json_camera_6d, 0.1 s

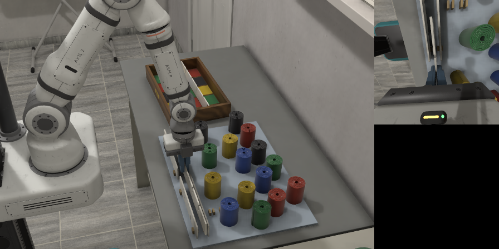R -8 128 1410, 2 80 60, 97 -16 18, 3. Base. Camera 1804, -1 -80 -60
{"arm": {"position": [-0.008, 0.128, 1.410], "rotation": [-0.239, -0.584, 0.776, 0.971, -0.159, 0.179], "gripper": 0.003}, "base": [0.000, 0.000, 0.000]}

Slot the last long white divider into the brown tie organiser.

{"arm": {"position": [-0.010, 0.086, 1.390], "rotation": [-0.239, -0.583, 0.777, 0.971, -0.158, 0.180], "gripper": 0.000}, "base": [0.000, 0.000, 0.000]}
